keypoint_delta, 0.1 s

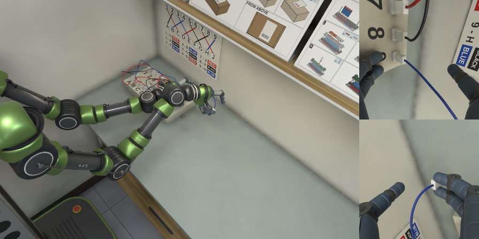R 157 1016 952, 58 78 22, -73 62 -29, 43, tips 0 -31 146, 12 29 146, -12 29 146. L 29 1112 1133, 61 60 52, 44 -80 40, 97, tips 0 52 145, 12 -61 145, -12 -61 145. Base. Camera 1218, 0 76 65, 100 0 0

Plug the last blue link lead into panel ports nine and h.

R500500500503497501496503499t500500500i500500499m500499500 L498476499501497502497504498t500500500i500495499m500499500 B500500500
